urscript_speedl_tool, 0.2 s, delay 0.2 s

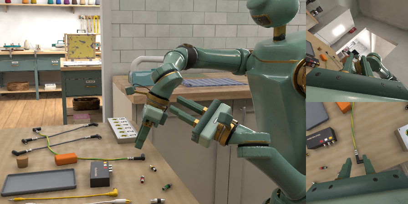R -40 336 983, -39 92 -3, -5 1 100, 34. L 64 195 859, -83 -37 43, 56 -59 58, 24. Camera 1192, 0 21 98, 100 -1 0

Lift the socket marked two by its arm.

speedl(in_tool([0.000, 0.000, 0.000, 0.00, 0.00, 0.00]), a=5) # right
rq_move(175) # right
speedl(in_tool([0.000, 0.000, 0.000, 0.00, 0.00, 0.00]), a=5) # left
rq_move(200) # left
